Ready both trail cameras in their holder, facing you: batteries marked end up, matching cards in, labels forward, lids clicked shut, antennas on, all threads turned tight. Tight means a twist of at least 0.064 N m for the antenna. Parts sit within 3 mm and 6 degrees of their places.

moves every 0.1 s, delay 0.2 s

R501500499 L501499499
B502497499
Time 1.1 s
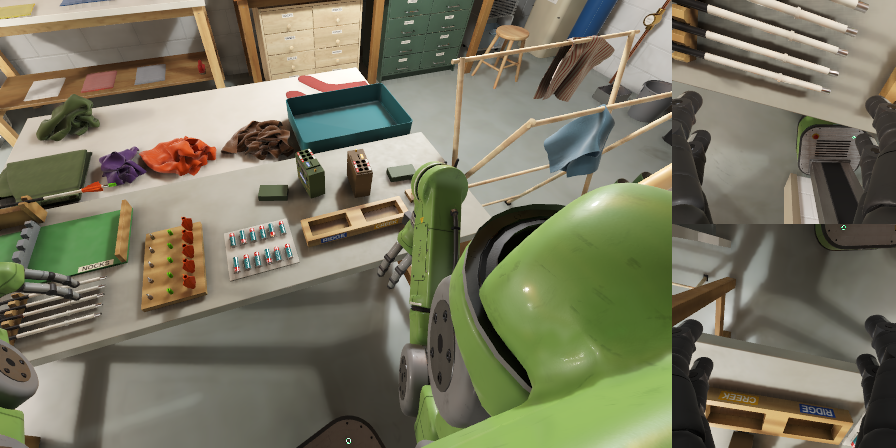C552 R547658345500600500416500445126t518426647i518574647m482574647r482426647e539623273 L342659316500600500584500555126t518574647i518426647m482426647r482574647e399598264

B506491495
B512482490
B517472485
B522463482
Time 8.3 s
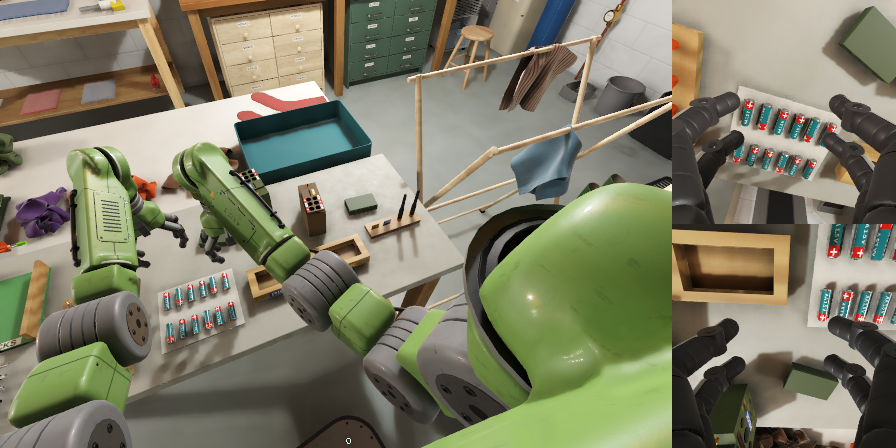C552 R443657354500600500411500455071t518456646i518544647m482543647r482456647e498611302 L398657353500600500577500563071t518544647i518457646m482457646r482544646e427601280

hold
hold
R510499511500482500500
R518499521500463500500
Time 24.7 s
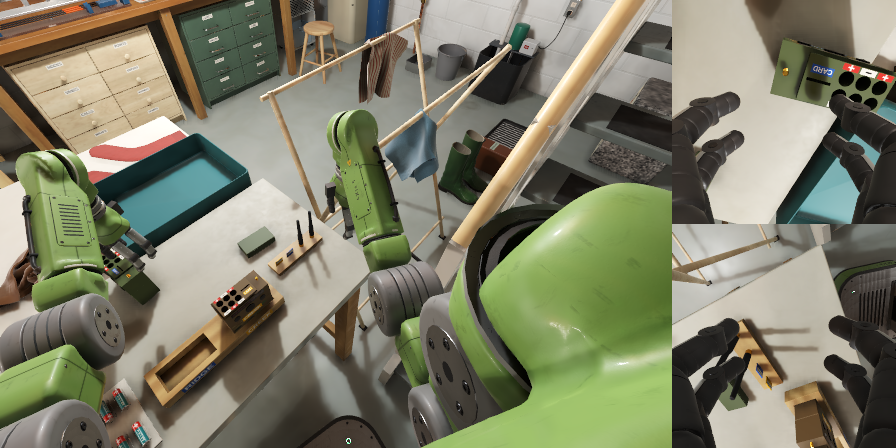C552 R509650370498600499539500408072t518457647i518544647m482544646r482456646e530609299 L382654346500600500404501529071t518544647i518457646m482457646r482544646e419599278

L489502493500455501500
L490502494500455501500
L490502493500455500500
L491502494501459500500
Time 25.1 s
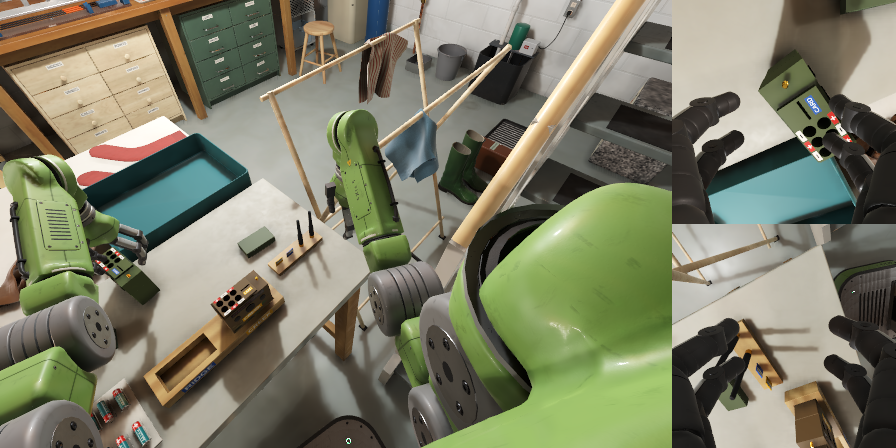C552 R509650370498600499539500408072t518457647i518544647m482544646r482456646e530609299 L377656344500600500408500462071t518544647i518457646m482457646r482544646e417599277

L495501495501475500500
L499499497500492500500
hold
L501499498500500500500
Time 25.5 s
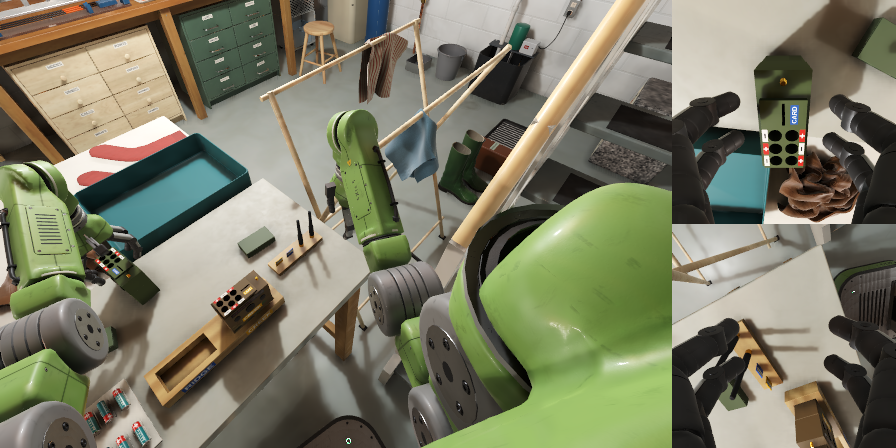C552 R509650370498600499539500408072t518457647i518544647m482544646r482456646e530609299 L374657342500600500442500419071t518544647i518457646m482457646r482544646e415599276

hold
L501501498
L502513499
L503526499
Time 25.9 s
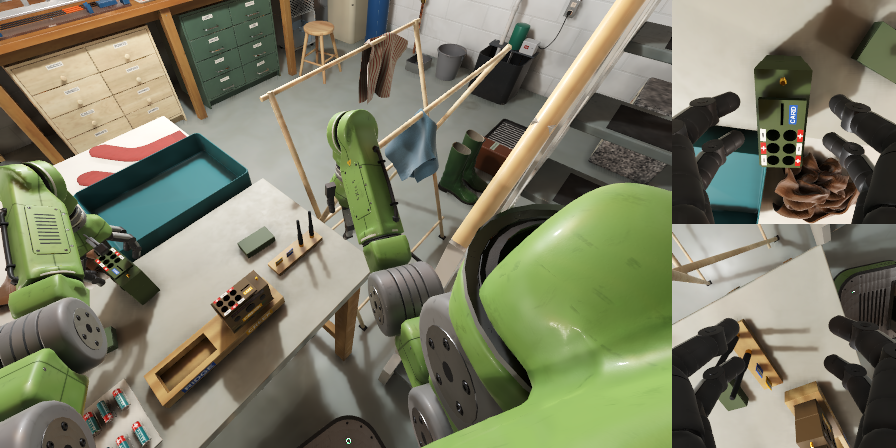C552 R509650370498600499539500408072t518457647i518544647m482544646r482456646e530609299 L373657342500600500443500418071t518544647i518457646m482457646r482544646e415599276

L502530498
L501527498
L501515498
L501505498
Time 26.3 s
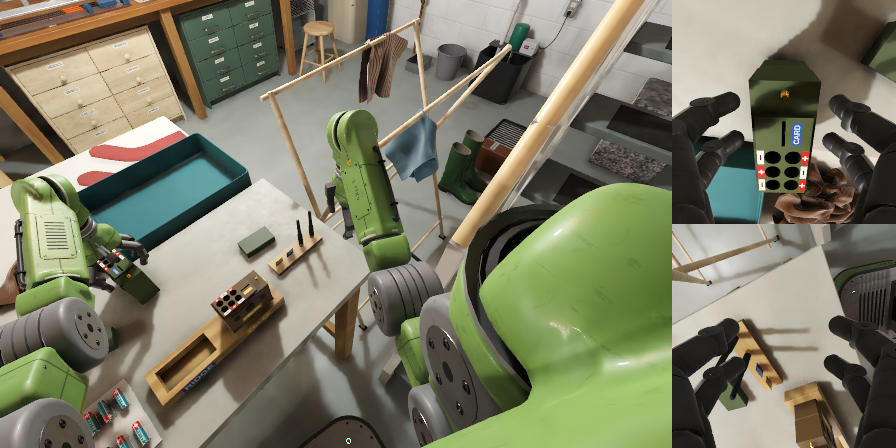C552 R509650370498600500539500408072t518457647i518544647m482544646r482456646e530609299 L374666342501600500443500418071t518544647i518457646m482457646r482544646e415598277

hold
hold
hold
hold
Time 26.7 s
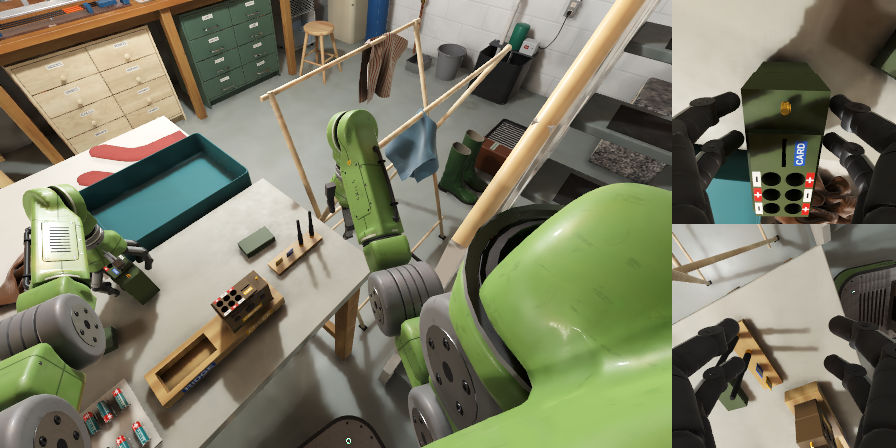C552 R509650370498600499539500408072t518457647i518544647m482544646r482456646e530609299 L374671342500600500443500418071t518544647i518457646m482457646r482544646e414597277

L502498498
hold
hold
hold
Lt500494500i500506500m500506500r500494500
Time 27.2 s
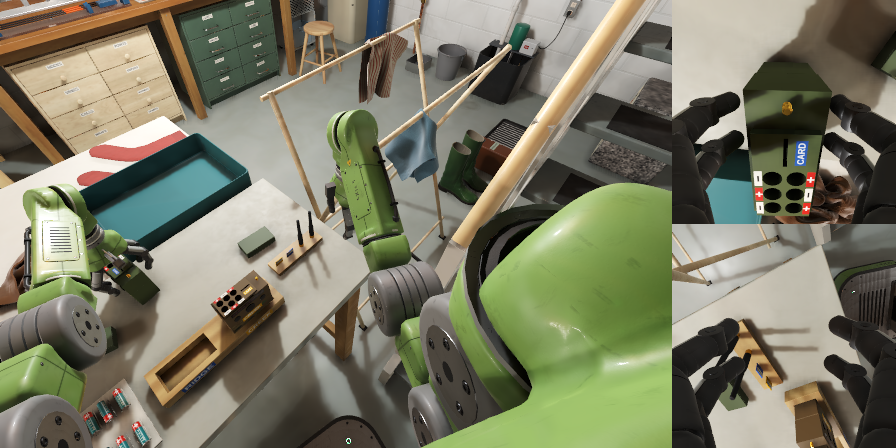C552 R509650370498600499539500408072t518457647i518544647m482544646r482456646e530609299 L374671343500600500443500418071t518544647i518457646m482457646r482544646e415598277

Lt500489500i500511500m500511500r500489500
L501498497500500501500t500488500i500512500m500512500r500488500
Li500507500m500507500r500493500
L501499498t500493498i500510498m500510498r500490498
Lt500483495i500525493m500525493r500475493
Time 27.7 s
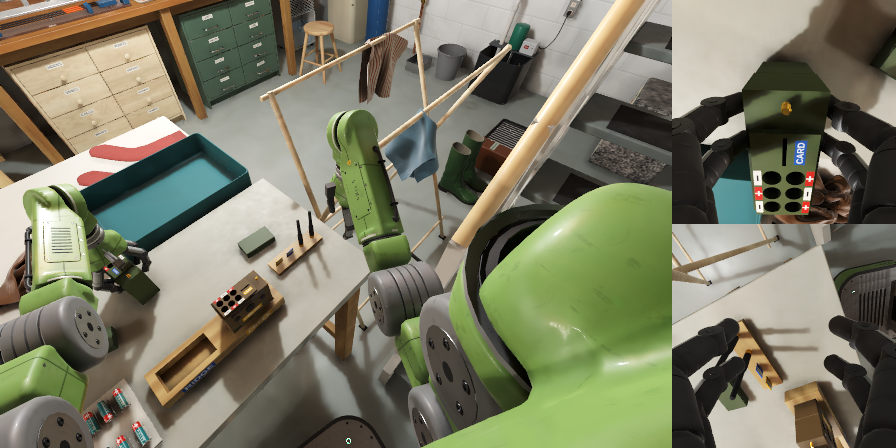C552 R509650370498600499539500408072t518457647i518544647m482544646r482456646e530609299 L374670342499600500443500418052t518534647i518466647m482466647r482534647e415598277

Lt500473491i500539485m500538485r500461485
L501495497t500472490i500539484m500539484r500461484
L504475495500498500500m500538485
L509457491500493500500t500473491
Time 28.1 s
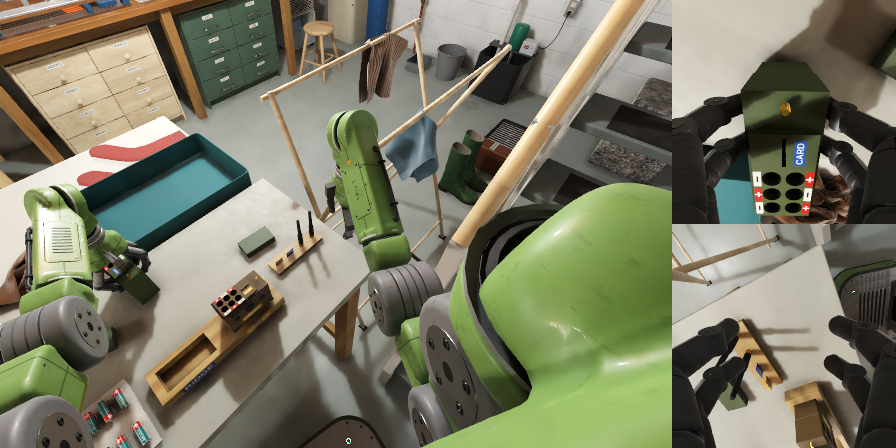C552 R509650370498600499539500408072t518457647i518544647m482544646r482456646e530609299 L374671342500600500443500418048t518532646i518468646m482468646r482532646e415598277

L522464479499481501500r500462485
L534482468498472500500
L531494472498475500500
L521497481499482500500
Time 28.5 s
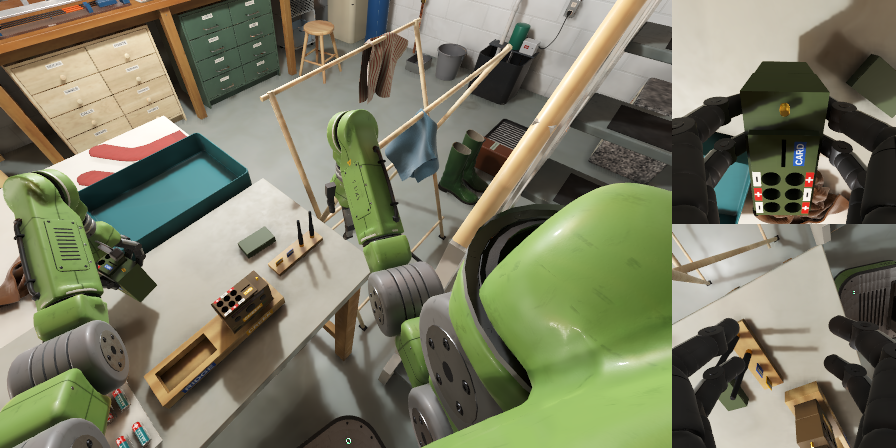C552 R509650370498600499539500408072t518457647i518544647m482544646r482456646e530609298 L381658336499600499460499408047t518531646i518468646m482468646r482532646e419608272

L516499485499486500500
L514499487498487500500
L514499487498487500500
L516498484499486500500
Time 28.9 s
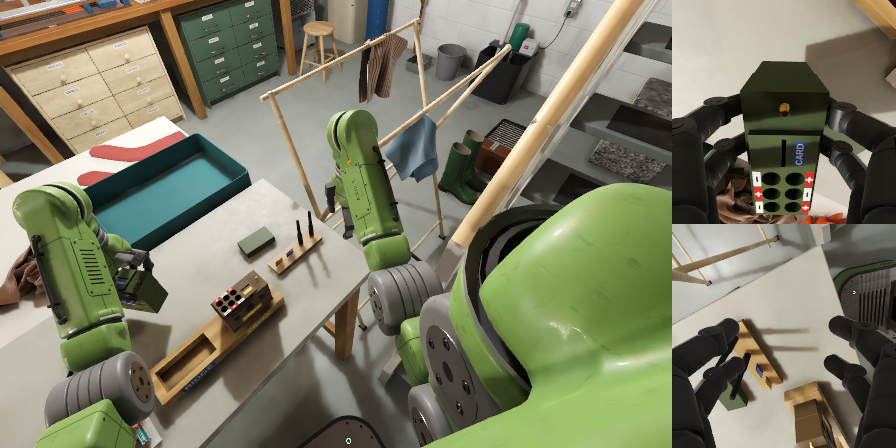C552 R509650370498600499539500408072t518457647i518544647m482544646r482456646e529609299 L390657328499600498486498401047t518531646i518468646m482468646r482532646e425619266

L522498478499482500500
L528498474498478500500
L530498472498474501500
L535499467498469501500
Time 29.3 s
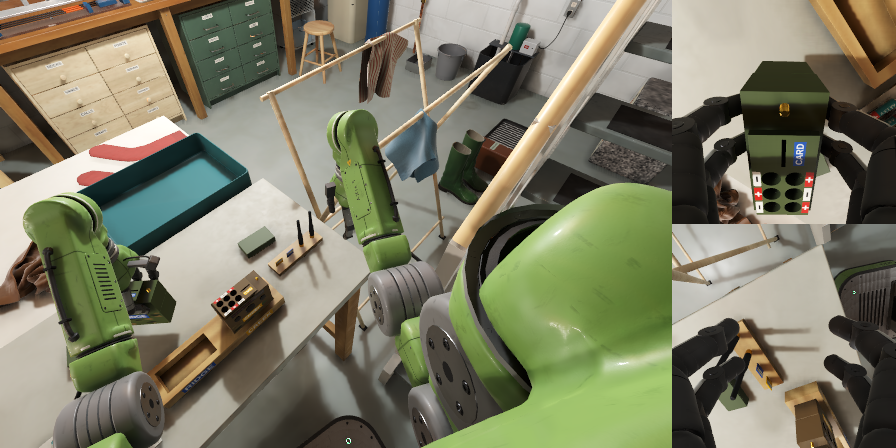C552 R509650370498600499539500408072t518457647i518544647m482544646r482456646e530609298 L399658320500600496511496401047t518531646i518468646m482468646r482532646e431620259

L539500464498465501500
L541500462498463500500
L536499467498468500500
L521499481498482500500
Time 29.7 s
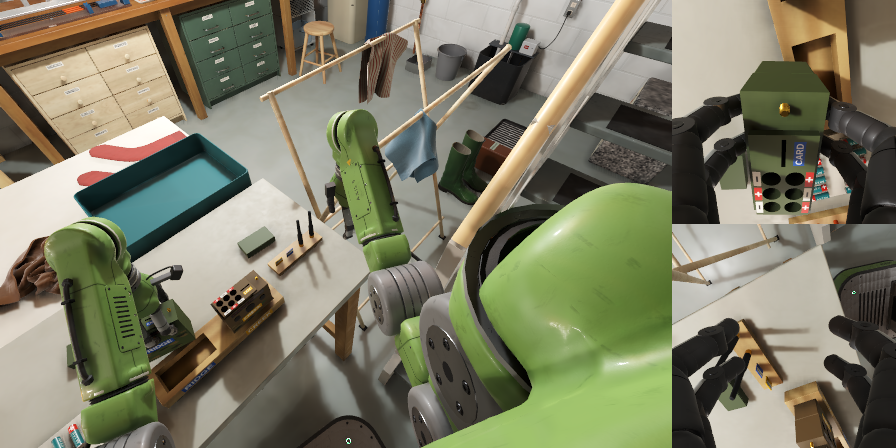C552 R509650370498600499539500408072t518457647i518544647m482544646r482456646e529609299 L414658306501600493556494418047t518531646i518468646m482468646r482532646e441619244

hold
hold
hold
L500498499
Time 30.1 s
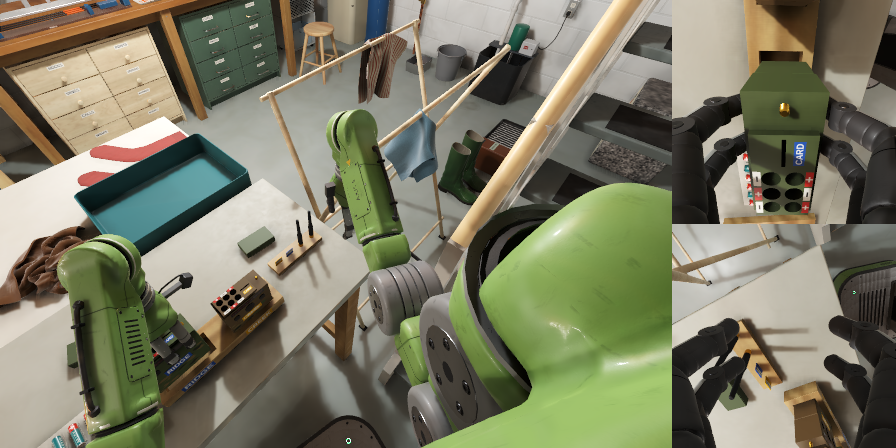C551 R509649371498600499539500408072t518457647i518544647m482544646r482456646e529609300 L422658300503600492574493433047t518531646i518468646m482468646r482532646e446618236

hold
L502501499499500501500
L504504503
L504506504499501501500e500502506
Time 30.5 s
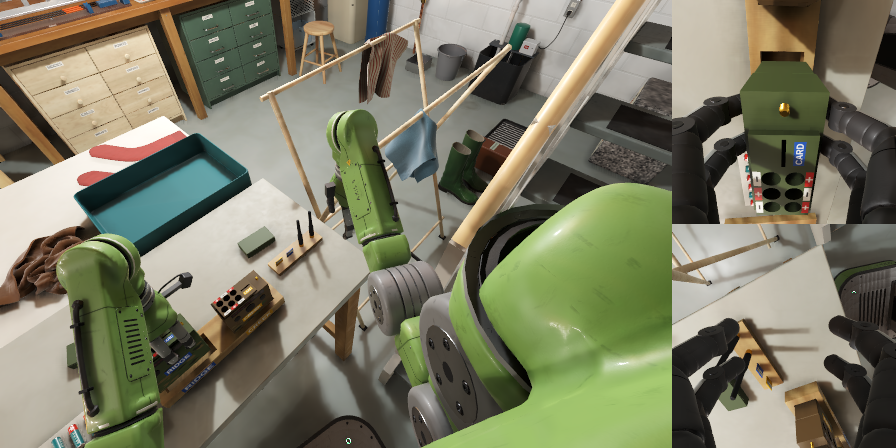C552 R509650370498600499539500408072t518457647i518544647m482544646r482456646e529609299 L422658300503600492574492433047t518531646i518468646m482468646r482532646e447617235

L502505502e501500502
L501504500e500500501
L500503499
L500502500e500499502
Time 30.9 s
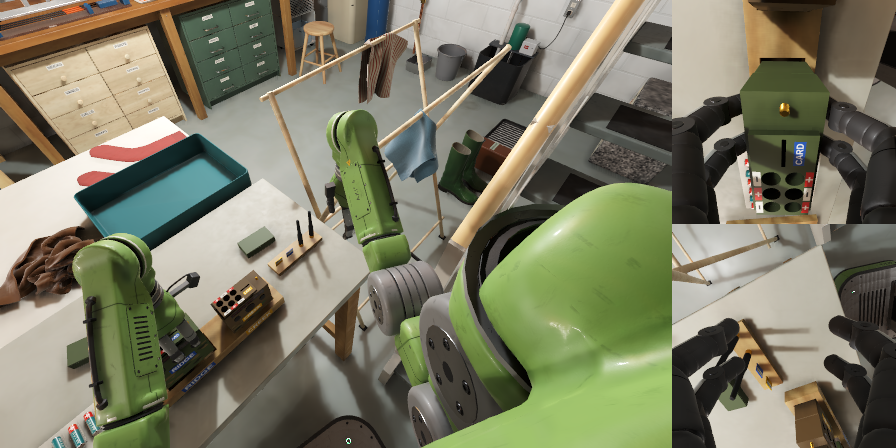C552 R509650370498600499539500408072t518457647i518544647m482544646r482456646e529609299 L423661301502600490573492432047t518531646i518468646m482468646r482532646e447619236

L500500502e499497504
L501501500502500501500e501502500
L501503497504500502500e503506491
L502504495505500502500
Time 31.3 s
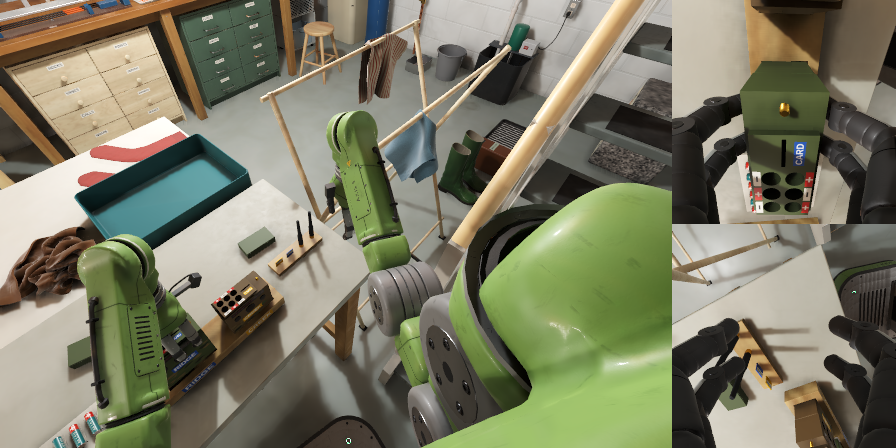C552 R509650370498600500539500408072t518457647i518544647m482544646r482456646e529610299 L423663302502600491573492432047t518531646i518468646m482468646r482532646e447619237

L502504494505500502500
L501506495
L500507497502500501500
L500507498
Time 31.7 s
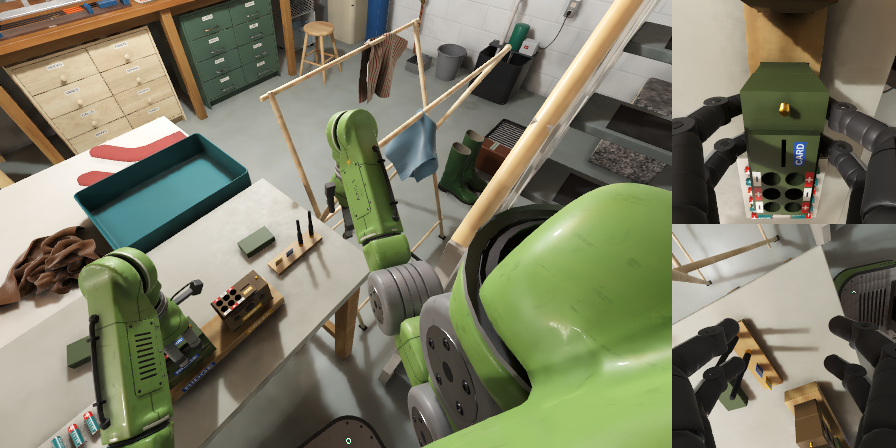C552 R509649370498600499539500408072t518457647i518544647m482544646r482456646e529609299 L423665300499600497573499432047t518531646i518468646m482468646r482532646e448622232

L501506498
L501503498
hold
hold
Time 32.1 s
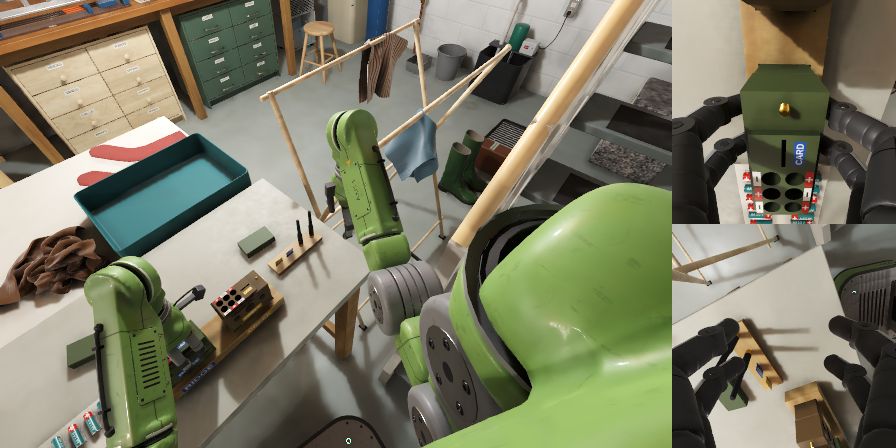C552 R509650370498600499539500408072t518457647i518544647m482544646r482456646e529609299 L424669300499600498573500432047t518531646i518468646m482468646r482532646e449625230

hold
hold
L499499500
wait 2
Rt500499500i500501500m500501501 L500500499t500476492i500535487m500535487r500465487
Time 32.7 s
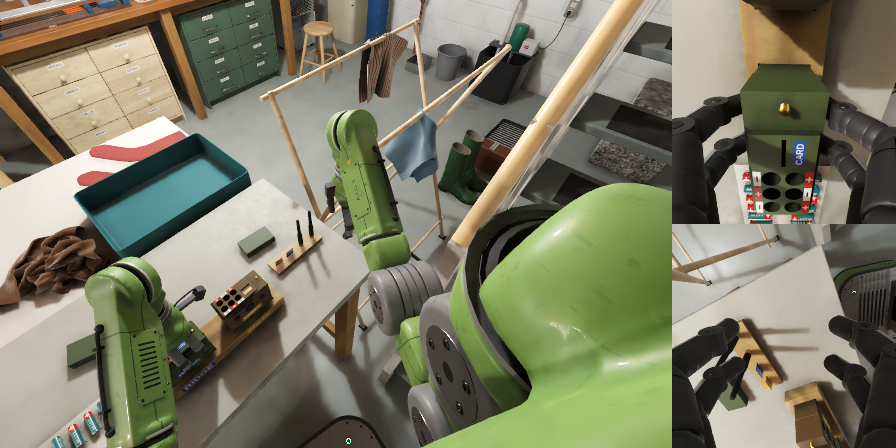C552 R509649370498600499539500408072t518457647i518544647m482544646r482456646e529609299 L423669300499600498573500432047t518531646i518468646m482468646r482532646e449625230

Rt500493500i500506500m500507501r500493501 Lt500489497i500517496m500517496r500483496
Rt500487500i500512500m500512501r500488501 Lt500501500i500500501m500500501r500500501
Rt500487500i500513500m500513500r500487500 Li500499500m500499500r500501500
Lt500501500i500498500m500498500r500501500
Rm500504499 Lt500501500i500498500r500501500
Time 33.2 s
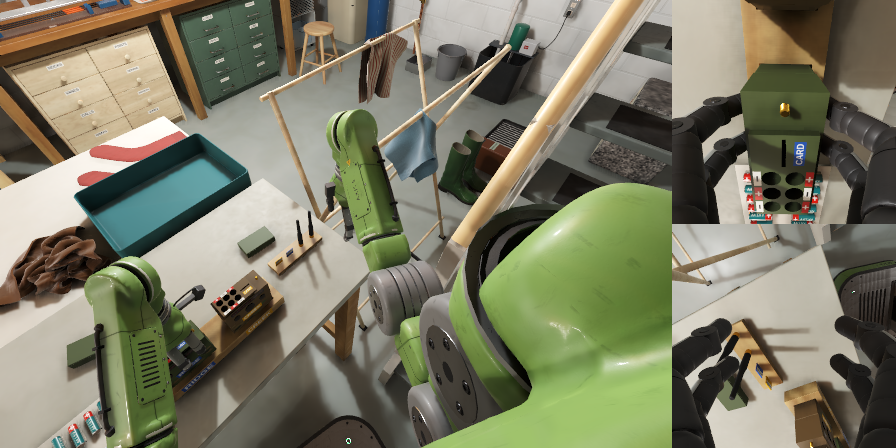C552 R509649371498600499539500408088t518448647i518552647m482552647r482448647e529609299 L423669300499600499573500432050t518533646i518467646m482467647r482533647e449625231

Lt500503500i500497500m500497500r500503500
Lt500510500i500491500m500491500r500510500
Lm500491500
Lr500507500
